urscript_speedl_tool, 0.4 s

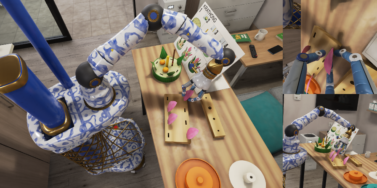R 200 731 458, -44 88 -15, 90 44 -7, 26, tips 0 -21 146, 18 11 146, -18 11 147. Base. Camera 795, -4 84 54, 100 4 0

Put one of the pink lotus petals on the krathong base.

speedl(in_tool([0.000, -0.001, 0.003, 0.00, 0.00, 0.00]), a=5)
rq_move(218)
set_thumb([0.000, 0.007, 0.000])
set_index([-0.007, -0.004, 0.000])
set_middle([0.010, -0.006, 0.000])
set_base([0.000, 0.000, 0.000])
